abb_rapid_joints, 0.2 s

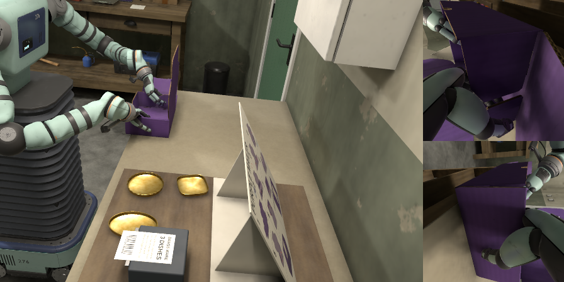R joints 32 40 -32 105 74 -54 -52, 523 -106 31, 64 10 -76, -6 99 8, 5, tips 12 36 103, 17 53 104, 3 53 104. L joints 35 43 -40 110 48 -54 -29, 536 119 38, 72 11 -68, -10 99 6, 26, tips 13 -17 104, 18 -57 105, 3 -56 105. Torso joints 229. Base. Camera 718 -1155 657, 3 85 -53, 99 3 10
T_ROB_R: MoveAbsJ [31.9,39.6,-31.7,105.0,73.6,-53.5,-52.2], vmax, fine, tool0;
T_ROB_R: g_MoveTo 4.8;
T_ROB_R: Set_thumb [11.9,35.5,103.3];
T_ROB_R: Set_index [17.1,52.7,104.5];
T_ROB_R: Set_middle [3.1,53.2,104.5];
T_ROB_L: MoveAbsJ [35.5,42.5,-39.5,109.8,48.2,-54.5,-28.8], vmax, fine, tool0;
T_ROB_L: g_MoveTo 26.5;
T_ROB_L: Set_thumb [13.5,-17.4,104.3];
T_ROB_L: Set_index [17.6,-56.6,105.0];
T_ROB_L: Set_middle [3.0,-56.4,105.2];
Set_torso [228.9];
Set_base [0.0,0.0,0.0];

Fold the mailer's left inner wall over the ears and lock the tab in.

T_ROB_R: MoveAbsJ [30.7,39.1,-31.7,104.5,72.6,-51.4,-55.4], vmax, fine, tool0;
T_ROB_R: g_MoveTo 0.0;
T_ROB_R: Set_thumb [14.0,47.9,98.3];
T_ROB_R: Set_index [16.8,46.1,102.5];
T_ROB_R: Set_middle [3.4,50.0,103.5];
T_ROB_L: MoveAbsJ [37.4,46.3,-37.6,115.9,52.9,-60.2,-24.3], vmax, fine, tool0;
T_ROB_L: g_MoveTo 23.0;
T_ROB_L: Set_thumb [12.4,-21.5,104.2];
T_ROB_L: Set_index [17.1,-56.5,105.0];
T_ROB_L: Set_middle [3.0,-56.5,105.1];
Set_base [0.2,0.1,0.0];
